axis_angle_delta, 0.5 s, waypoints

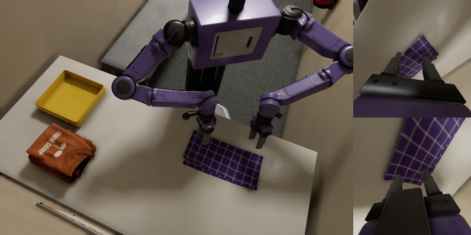R 387 -170 77, 35 -6 -94, 94 6 34, 56. L 459 59 81, 40 -15 -90, 92 5 40, 56. Base. Camera 812 -414 1093, -47 12 -87, 21 98 2

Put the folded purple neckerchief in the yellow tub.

right position: 11.4 -0.2 0.3; rotation: 0.01 0.41 0.91 35.2
left position: -2.6 -7.1 -0.2; rotation: -0.13 0.40 0.91 35.7
base: 0.0 0.0 0.0
